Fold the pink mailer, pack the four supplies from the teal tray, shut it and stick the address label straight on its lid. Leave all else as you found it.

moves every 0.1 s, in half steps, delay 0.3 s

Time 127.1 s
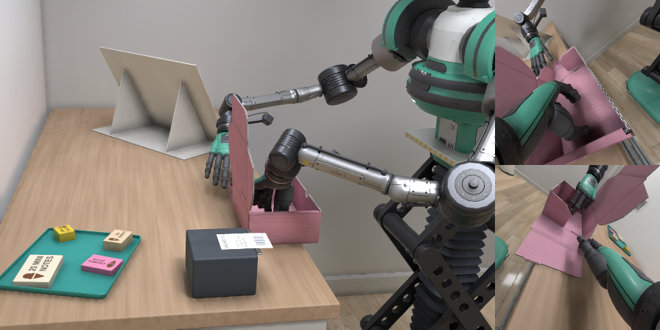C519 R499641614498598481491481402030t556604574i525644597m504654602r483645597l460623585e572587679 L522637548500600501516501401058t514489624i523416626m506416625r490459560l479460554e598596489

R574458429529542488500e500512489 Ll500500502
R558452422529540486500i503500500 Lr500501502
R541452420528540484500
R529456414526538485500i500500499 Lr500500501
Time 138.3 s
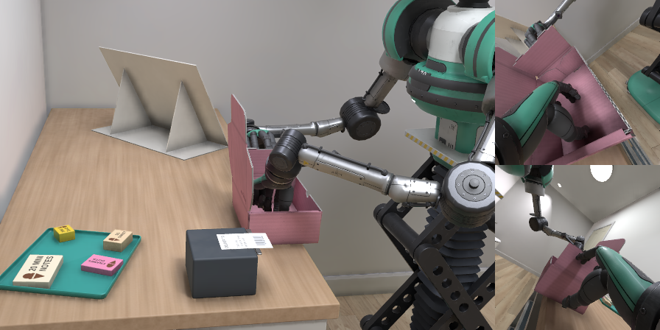C519 R519620590514555417509416446087t515496625i524600626m506596625r490540566l479539559e587607662 L522637549500600501516501401059t514490624i523416625m506415625r490460564l478460558e598596489

R502506475516500502500t500505500i500495500m500496500
R499506482518502503500t500503500i500499500m500499500
R501506483520500504500t500512501i500494501m500494500r500500499l500500499
R501508483524500504500t501527499i499486501m500486499r500500497l501500498
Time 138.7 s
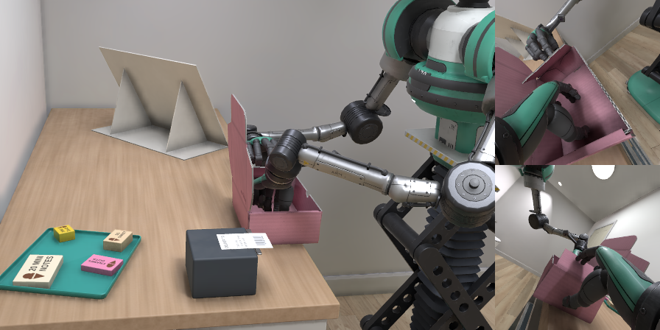C519 R520623582513557419509418444081t515499624i524595625m506595625r490540566l479539559e587608658 L522637549500600502516502401059t514490624i523416625m506415625r490460564l478460558e598596489

R498510484531500504500t501529498i499485501m500485499l501500497e486486523
R498512484539500505500t501527497i499487500m500486499r500500497
R499510482540500508500t501521497i500492499r500500497l501500497
R501508483536500506500t500514498i500495499m500496500r500500497
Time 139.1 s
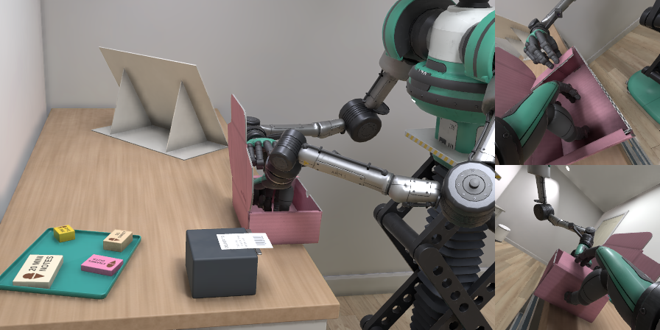C519 R521624579511569429511428432062t515510625i523587626m506587625r490540564l479539558e586608659 L522637549500600501516501401059t514490624i523416625m506415625r490459564l478460558e598596489

R499508487526500504500t499506499i500501499m500501500r500501498l500501498
Rt499501500i500505500m500504501
hold
R499504493500500500500i501503500
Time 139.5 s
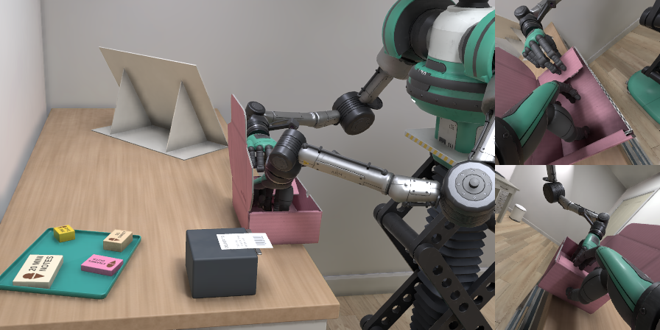C519 R521627579508586449513449415047t516516624i523578626m506578624r490540561l479539555e582604664 L522637549500600502516502401059t514490624i523417625m506416625r490460564l478460558e598597489

Ri500499500r500501499
Rt499501500i500500499m500501500r500501498l500501499
Rr500501499
R498506495506500500500t499503500
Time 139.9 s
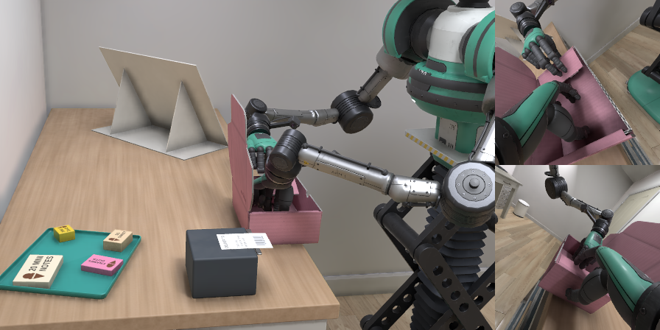C519 R521627578507588452514452413053t516514625i523583626m506582625r490541560l479540554e581603665 L522637549500600501516501401059t514490624i523416625m506416625r490460564l478460558e598596489

R497510497514498502500t499504499i500499500m500499500
R495512496521498502500i500499501r500500501l500499501
R495514496521500502500t499506500i500496501m500495500r500499502l500499502
R496512498518500503500i500496500m500494500l501499503
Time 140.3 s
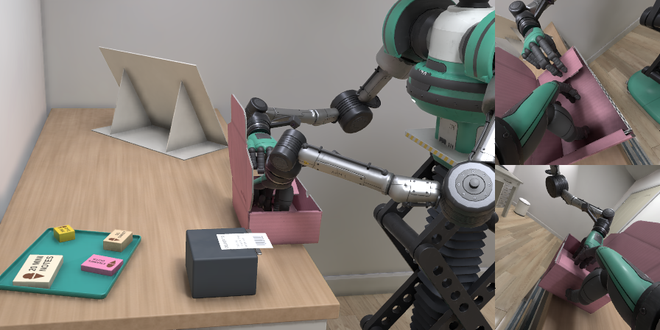C519 R521627578507589455514455412054t516514625i523583625m506583625r490542559l478541553e581603665 L522637549500600501516501401059t514490624i523416625m506416625r490459564l478460558e598597489

R496512498518500503500i500496500r500499502
R496512500518500503500t499505500i500496500m500495500
R495512502519500501500i500496500m500495500l500500501
R495510502517500501500t499505499i500496500
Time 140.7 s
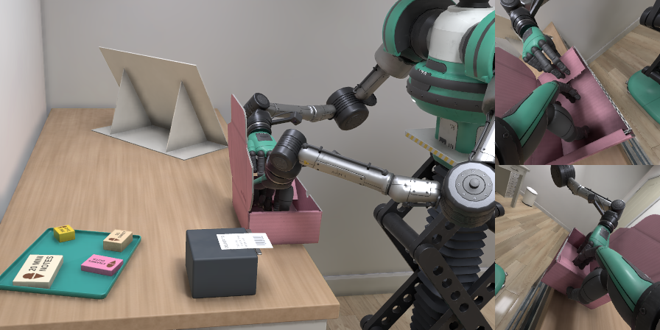C519 R521629578505594468515467407047t516518624i524580625m506580625r490541561l479540556e577601665 L522637549500600501516501401059t514490624i523416625m506415625r490459564l478460558e598596489

R495508502516500502500t499505499i500496499m500495499r500500501
R497506503516500502500i500496499m500495499
R496506505516500502500i499496500
R496506505516500502500t500503500
